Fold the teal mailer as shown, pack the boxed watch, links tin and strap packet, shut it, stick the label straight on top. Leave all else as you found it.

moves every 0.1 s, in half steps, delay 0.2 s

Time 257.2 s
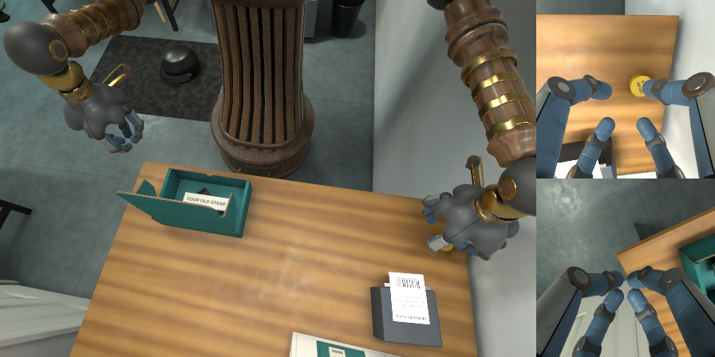C568 R404648341500600499516499401015t500483679i517500679m500517679r483500679e413609441 L602658279513599498581491558057t500542679i537500679m500466678r465500679e589580384

hold
L498496504499500498500
L502508503t500496500i501500500m500496501r497500500
L510528501500500500500
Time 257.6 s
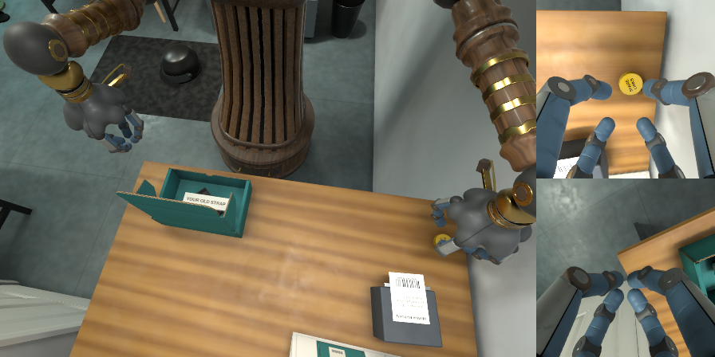C568 R403648341500600499516499401015t500483679i517500679m500517679r483500679e413609441 L605658277513599498581490558057t500542679i537500679m500466678r465500679e590579383

L514544501499500503500
L517548502500500504500m500498500
L515546503
L508538502
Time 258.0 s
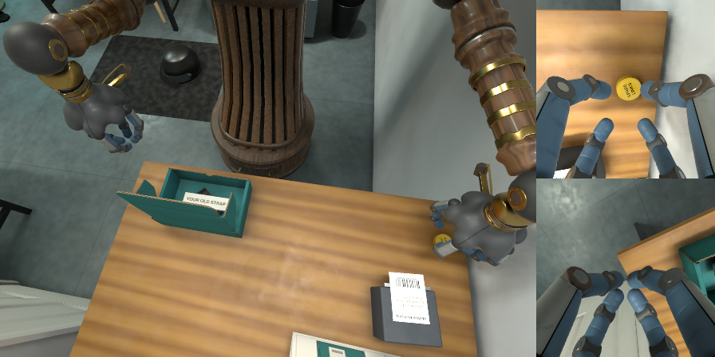C568 R403648341500600499516499401015t500483679i517500679m500517679r483500679e413609441 L607664277513599498581491558056t500538679i538500679m500463679r463500679e589578382

L502532503498500501500
L502528503
L499522503
L497508502500500500500
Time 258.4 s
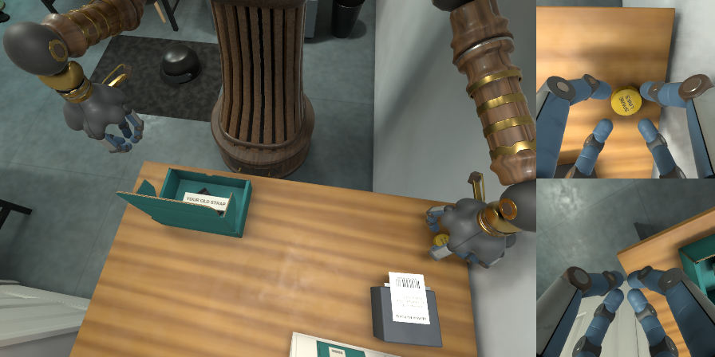C568 R403648341500600499516499401015t500483679i517500679m500517679r483500679e413609441 L610675277511599498581492558057t500538679i538500679m500462679r462500679e587577378

hold
hold
hold
hold
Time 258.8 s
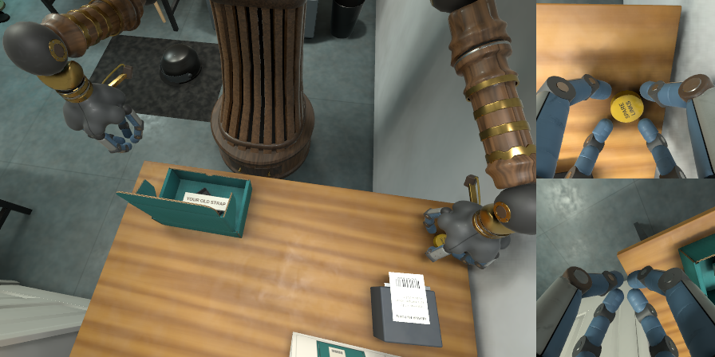C568 R403648341500600499516499401015t500483679i517500679m500517679r483500679e413609441 L610677277510599498581492558057t500538679i538500679m500462679r462500679e586576377

hold
L498496504
L496496505
hold
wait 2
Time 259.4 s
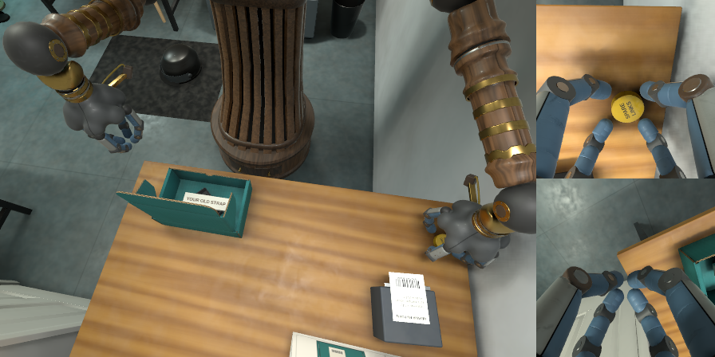C568 R403648341500600499516499401015t500483679i517500679m500517679r483500679e413609441 L609677277510599498581492558057t500538679i538500679m500462679r462500679e586577378

L499498503499500503500t500494500i494500500m500505500r506500500
L499498503500500504500
L499498503500500504500t500494500i494500500m500506500r506500500
L499498503500500504500t500494500i494500500m500506500r506500500
L500498504501500506500t500494500i494500500m500506500r506500500
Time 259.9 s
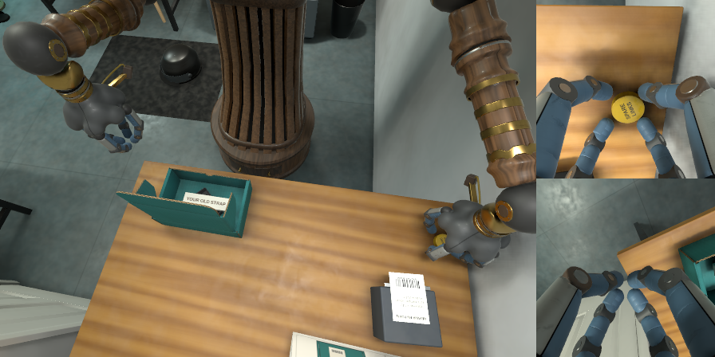C568 R403648341500600499516499401015t500483679i517500679m500517679r483500679e413609441 L609677277509600498581494558050t500534679i534500679m500465679r466500679e586576377

Lt500494500i494500500m500506500r506500500
L499498503501500502500t500498499i497500498m500503499r504500498
Lt500495497i492500496m500508496r508500496
Lt500492495i488500493m500512493r512500493
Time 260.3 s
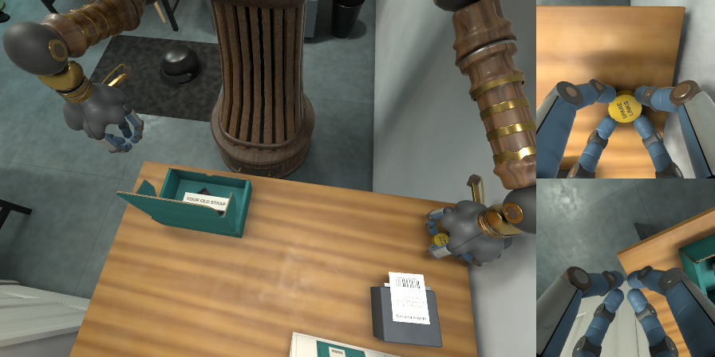C568 R403648341500600499516499401015t500483679i517500679m500517679r483500679e413609441 L610677277505600499582496558040t500529680i530500680m500469680r470500680e586575376

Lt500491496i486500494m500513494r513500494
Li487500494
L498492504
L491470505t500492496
